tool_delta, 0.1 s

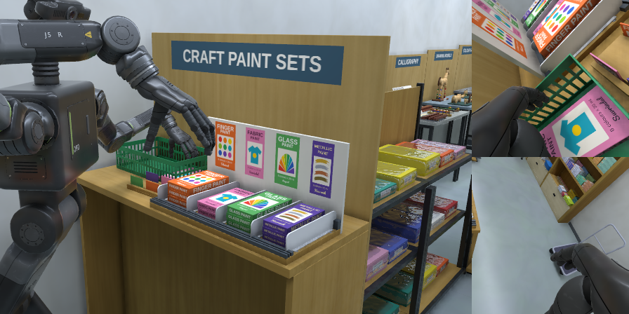R -107 208 839, 0 100 0, 100 0 -3, 96, tips 15 -12 123, 21 106 124, 4 106 125, -13 107 122, -28 104 102. L -228 516 1868, 10 99 11, -74 0 67, 96, tips 15 15 121, 21 -109 122, 4 -110 124, -13 -110 120, -28 -108 100. Base. Camera 613, 0 26 97, 100 -2 0

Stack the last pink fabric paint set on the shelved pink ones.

R500500500 L507501541500500500500t500500500l500500500 B500500500
